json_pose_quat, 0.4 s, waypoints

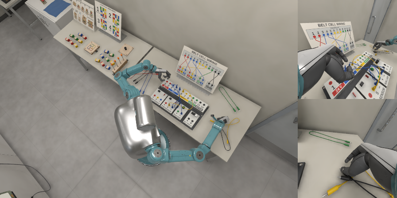R 694 -122 871, 5 42 -91, 99 -12 0, 9, tips 15 30 124, 15 64 125, 7 44 74. L 378 321 1062, 6 -70 -71, -100 -9 0, 9, tips 18 -30 106, 18 -64 108, 6 -44 74. Base. Camera 135 -380 2387, 3 41 -91, 93 -35 -13
{"right": {"position": [0.694, -0.122, 0.871], "rotation": [0.142, -0.730, -0.648, -0.163], "gripper": 0.009, "thumb": [0.015, 0.030, 0.124], "index": [0.015, 0.064, 0.125], "middle": [0.007, 0.044, 0.074]}, "left": {"position": [0.378, 0.321, 1.062], "rotation": [0.256, 0.681, -0.625, 0.281], "gripper": 0.009, "thumb": [0.018, -0.030, 0.106], "index": [0.018, -0.064, 0.108], "middle": [0.006, -0.044, 0.074]}, "base": [0.000, 0.000, 0.000]}

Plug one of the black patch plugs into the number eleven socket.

{"right": {"position": [0.662, -0.117, 0.845], "rotation": [0.157, -0.665, -0.714, -0.151], "thumb": [0.015, 0.029, 0.124], "index": [0.015, 0.065, 0.125], "middle": [0.006, 0.044, 0.074]}}
